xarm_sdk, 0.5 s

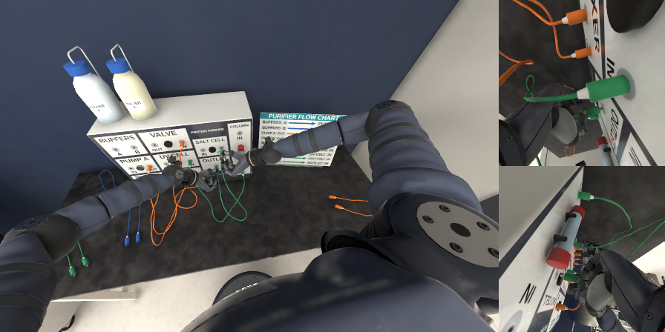R 565 -116 264, 68 73 10, -7 20 -98, 0, tips 17 35 107, 20 52 108, 7 44 65, -10 43 57, -22 41 52. L 576 -105 149, 18 -96 -21, 7 -20 98, 0, tips 17 -37 105, 22 -52 108, 6 -45 62, -10 -42 56, -22 -42 51. Base. Head -26 52. Camera 117 -33 763, 56 -27 -78, -44 -90 0
right.set_servo_cartesian([565.4, -115.8, 263.7, -84.2, 10.8, -41.6])
right.set_gripper_position(0)
right.move_thumb(16.7, 35.5, 106.7)
right.move_index(19.5, 51.5, 108.3)
right.move_middle(6.7, 44.1, 64.8)
right.move_ring(-9.8, 42.6, 57.0)
right.move_little(-21.5, 41.1, 51.9)
left.set_servo_cartesian([576.4, -105.0, 148.6, 102.3, 1.7, 10.8])
left.set_gripper_position(0)
left.move_thumb(17.4, -36.7, 105.5)
left.move_index(22.4, -52.5, 108.0)
left.move_middle(6.2, -45.3, 62.5)
left.move_ring(-10.4, -42.2, 55.9)
left.move_little(-21.9, -41.8, 51.2)
base.move(0.0, 0.0, 0.0)
head.move(-25.8, 51.5)

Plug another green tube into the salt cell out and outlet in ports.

right.set_servo_cartesian([565.9, -116.1, 263.8, -84.2, 10.9, -41.6])
right.move_thumb(17.7, 40.0, 104.6)
right.move_index(20.1, 47.3, 106.0)
right.move_middle(6.7, 44.1, 64.9)
right.move_ring(-9.9, 42.6, 57.0)
right.move_little(-21.6, 41.8, 51.7)
left.set_servo_cartesian([601.6, -111.3, 153.2, 102.1, 1.5, 10.9])
left.move_thumb(18.5, -43.4, 102.3)
left.move_index(20.9, -44.9, 103.1)
left.move_middle(6.3, -45.3, 62.4)
left.move_ring(-10.6, -42.5, 55.5)
left.move_little(-21.1, -40.9, 52.0)
base.move(-0.4, 0.0, 0.0)
